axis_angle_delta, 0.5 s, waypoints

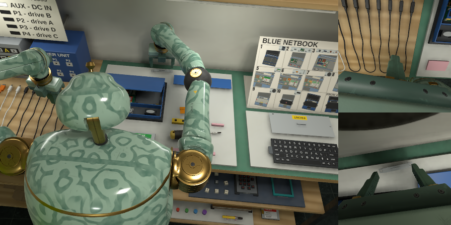R 712 -105 894, 18 2 -98, 6 -100 -1, 81. L 405 269 968, 6 -1 -100, -17 -99 0, 0. Base. Camera -261 -186 1842, 60 2 -80, 8 -100 3

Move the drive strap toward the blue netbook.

right position: -0.3 -0.1 -3.1; rotation: -0.01 0.08 1.00 0.5
left position: 0.0 0.0 0.0
base: 0.0 0.0 0.0
